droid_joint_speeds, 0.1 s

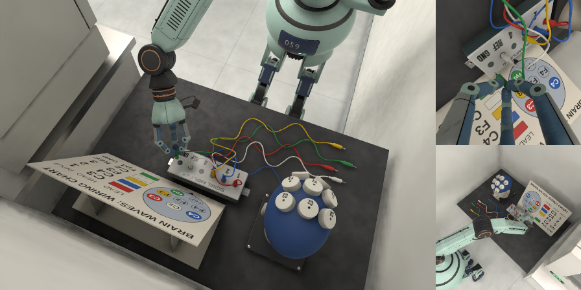R joints 29 51 77 67 44 -110, 655 -200 122, 57 36 -74, 63 39 68, 6, tips 0 -18 147, 7 0 144, -8 0 144. Torso joints 287. Base. Camera 897 37 839, -39 -17 -91, -39 92 -1

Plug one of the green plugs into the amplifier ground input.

[0.01, 0.04, -0.02, 0.05, 0.05, -0.01, 0.98, 0.000, 0.000, 0.000, 0.000, 0.000, 0.000, 0.000, 0.000, 0.000, 0.000, 0.000, 0.000, 0.00]
